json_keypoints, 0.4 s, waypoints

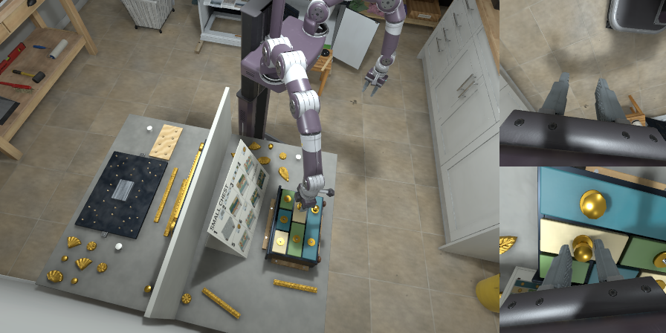R 449 -528 133, 0 0 -100, 70 -71 0, 36. L 423 248 150, 0 0 -100, -99 10 0, 41. Base. Camera 492 -1040 1255, -26 42 -87, 82 57 3
{"right": {"points": [449.0, -528.2, 253.2, 429.6, -508.3, 133.2, 468.8, -547.9, 133.2]}, "left": {"points": [422.8, 248.2, 270.4, 392.2, 251.1, 150.4, 453.0, 244.9, 150.3]}, "base": [0.0, 0.0, 0.000]}

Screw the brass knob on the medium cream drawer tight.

{"right": {"points": [449.6, -527.9, 253.3, 421.8, -531.4, 133.3, 477.3, -525.7, 133.2]}, "left": {"points": [422.8, 248.1, 270.3, 392.2, 251.1, 150.3, 453.0, 244.9, 150.3]}, "base": [0.1, 0.0, 0.000]}
